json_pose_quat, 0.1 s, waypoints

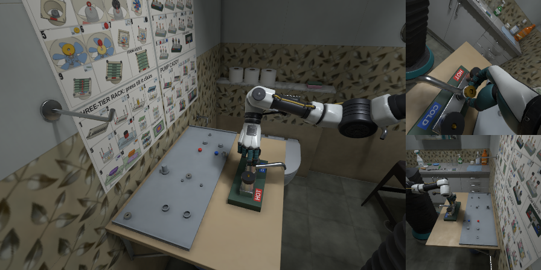R 491 -371 127, 0 0 -100, 18 98 0, 26, tips 14 24 125, 24 66 126, 7 64 126, -10 41 66, -21 39 59. Base. Camera 603 241 638, 10 -83 -55, -100 -9 -3
{"arm": {"position": [0.491, -0.371, 0.127], "rotation": [0.001, 0.090, 0.996, 0.000], "gripper": 0.026, "thumb": [0.014, 0.024, 0.125], "index": [0.024, 0.066, 0.126], "middle": [0.007, 0.064, 0.126], "ring": [-0.010, 0.041, 0.066], "little": [-0.021, 0.039, 0.059]}, "base": [0.000, 0.000, 0.000]}

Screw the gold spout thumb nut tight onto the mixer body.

{"arm": {"rotation": [0.001, 0.274, 0.962, 0.000], "gripper": 0.008, "thumb": [0.018, 0.054, 0.115], "index": [0.022, 0.052, 0.121], "middle": [0.006, 0.053, 0.120], "ring": [-0.010, 0.041, 0.063], "little": [-0.021, 0.039, 0.056]}, "base": [0.000, 0.001, 0.000]}
